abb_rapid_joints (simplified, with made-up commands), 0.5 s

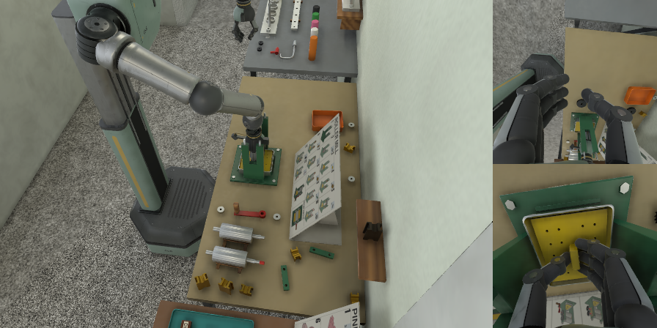R joints 71 16 -122 74 -46 -8 63, 497 -107 56, 3 4 -100, 6 100 4, 7, tips 0 -13 145, 23 10 147, 0 12 147, -23 9 147. L joints 108 73 -121 124 -76 -3 -41, 391 367 323, 0 -1 -100, 100 0 0, 20, tips 0 20 145, 23 -18 147, 0 -18 147, -23 -18 147. Torso joints 924. Base. Camera 661 -1095 1277, -13 61 -78, 99 15 -5
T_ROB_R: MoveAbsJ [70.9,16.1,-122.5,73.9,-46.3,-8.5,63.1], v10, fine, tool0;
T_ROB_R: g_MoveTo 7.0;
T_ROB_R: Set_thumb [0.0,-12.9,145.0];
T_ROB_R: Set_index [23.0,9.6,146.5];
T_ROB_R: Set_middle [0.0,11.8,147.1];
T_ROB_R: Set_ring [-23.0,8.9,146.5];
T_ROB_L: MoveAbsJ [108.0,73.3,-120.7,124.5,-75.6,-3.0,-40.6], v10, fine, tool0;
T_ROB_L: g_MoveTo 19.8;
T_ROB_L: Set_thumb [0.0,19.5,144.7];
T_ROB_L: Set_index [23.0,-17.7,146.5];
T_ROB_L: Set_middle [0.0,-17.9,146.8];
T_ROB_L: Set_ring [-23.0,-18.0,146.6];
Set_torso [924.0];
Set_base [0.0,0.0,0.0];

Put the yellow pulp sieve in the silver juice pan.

T_ROB_R: MoveAbsJ [69.7,15.4,-122.7,72.0,-45.6,-8.2,62.3], v20, fine, tool0;
T_ROB_R: g_MoveTo 0.0;
T_ROB_R: Set_thumb [0.0,-2.0,140.4];
T_ROB_R: Set_index [23.0,3.9,144.0];
T_ROB_R: Set_middle [0.0,3.0,143.5];
T_ROB_R: Set_ring [-23.0,5.3,145.0];
T_ROB_L: MoveAbsJ [108.0,73.3,-120.7,124.4,-75.6,-3.0,-40.6], v10, fine, tool0;
T_ROB_L: g_MoveTo 19.9;
T_ROB_L: Set_thumb [0.0,19.6,144.6];
T_ROB_L: Set_index [23.0,-17.8,146.5];
T_ROB_L: Set_middle [0.0,-18.0,146.7];
T_ROB_L: Set_ring [-23.0,-17.4,146.7];
Set_base [0.0,-0.1,0.0];
